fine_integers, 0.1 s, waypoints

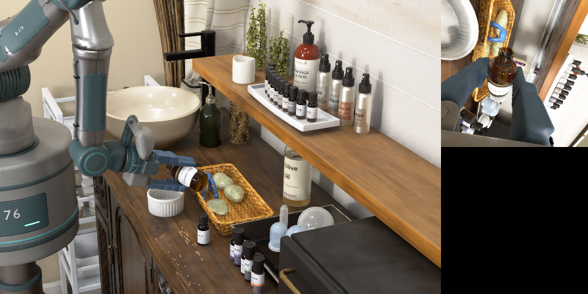R 270 391 135, -11 94 -31, 2 31 95, 44. Camera 1745 -136 860, -85 35 -40, 38 92 0
27036,39106,13455,732,-24605,-17822,4441

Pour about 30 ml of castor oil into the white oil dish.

27107,39106,13479,655,-24582,-17814,3475
